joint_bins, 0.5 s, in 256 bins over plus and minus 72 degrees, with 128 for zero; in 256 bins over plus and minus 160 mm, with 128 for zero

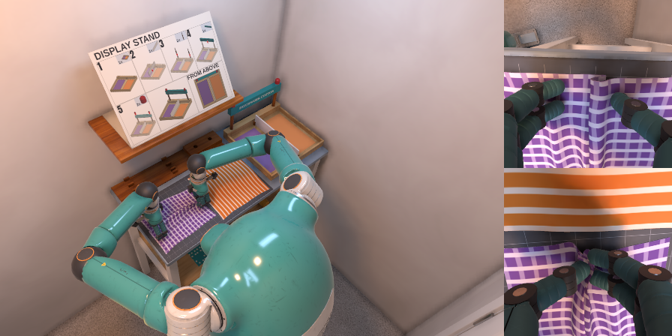R joints 62 54 -58 111 70 -91 -103, 408 -178 20, -2 -1 -100, -98 19 1, 0, tips 0 -7 143, 12 8 145, -12 7 145. L joints 84 32 -78 89 -101 81 64, 447 21 17, -2 1 -100, 98 -19 -2, 44, tips 0 31 145, 12 -30 146, -12 -31 147. Torso joints 470. Base. Camera -191 408 1270, 34 -53 -77, -78 -62 8

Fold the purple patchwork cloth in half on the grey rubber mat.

128 128 128 128 128 128 128 0 128 122 132 128 133 131 128 133 131 128 128 128 128 128 128 128 67 128 121 127 128 132 127 128 132 127 128 128 128 128
